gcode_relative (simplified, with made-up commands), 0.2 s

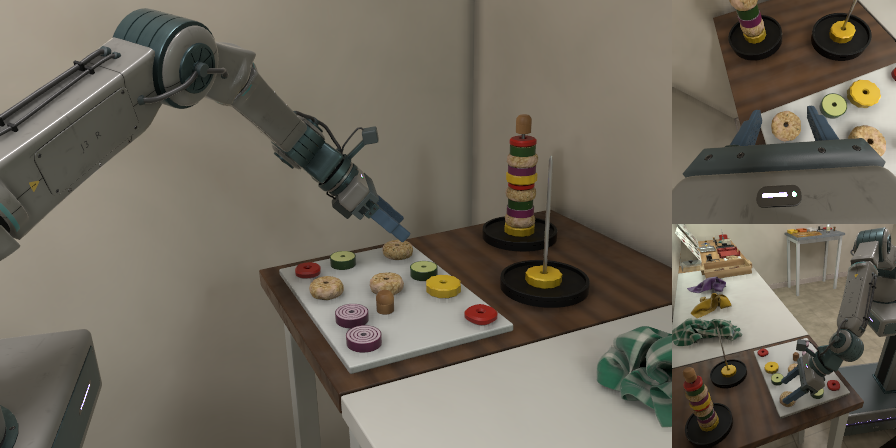R 622 496 67, 71 -6 -71, -8 -100 1, 65. Camera 395 -552 494, 11 93 -36, 99 -14 -6

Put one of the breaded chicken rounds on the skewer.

G91 G1 X-0.5 Y0.0 Z-17.0
